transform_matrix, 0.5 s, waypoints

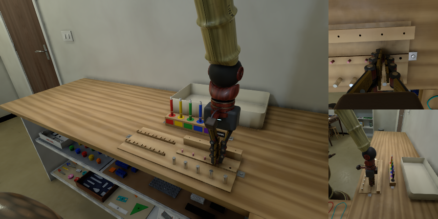R 586 -205 31, 0 0 -100, -19 -98 0, 5. Base. Camera 100 -235 436, 83 35 -44, 36 -93 -7
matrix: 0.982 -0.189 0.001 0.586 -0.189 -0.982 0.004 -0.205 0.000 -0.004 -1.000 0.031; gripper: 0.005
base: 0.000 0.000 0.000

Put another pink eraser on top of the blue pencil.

matrix: 0.982 -0.189 0.001 0.609 -0.189 -0.982 0.004 -0.193 0.000 -0.005 -1.000 0.117; gripper: 0.000
